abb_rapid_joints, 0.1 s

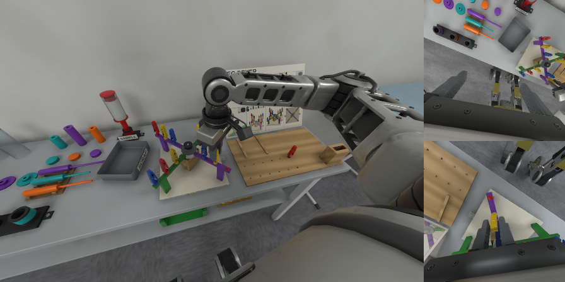R joints 80 47 -79 121 86 -96 38, 367 -159 143, 0 0 -100, -57 82 0, 20. L joints 142 37 -116 79 -52 105 -142, 437 230 425, 0 0 -100, 0 -100 0, 110. Torso joints 381. Base. Head -24 45. Camera 114 -33 477, 65 -29 -71, -41 -91 0
T_ROB_R: MoveAbsJ [80.2,47.0,-79.4,120.9,86.1,-96.4,38.4], vmax, fine, tool0;
T_ROB_R: g_MoveTo 20.0;
T_ROB_L: MoveAbsJ [141.9,36.7,-116.4,79.1,-52.2,105.3,-142.1], vmax, fine, tool0;
T_ROB_L: g_MoveTo 110.0;
Set_torso [381.5];
Set_base [0.0,0.0,0.0];
Set_head [-24.0,44.9];

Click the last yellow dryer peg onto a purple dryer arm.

T_ROB_R: MoveAbsJ [80.2,47.0,-79.5,120.9,86.1,-96.3,38.3], vmax, fine, tool0;
T_ROB_R: g_MoveTo 24.3;
Set_base [0.1,0.0,0.0];
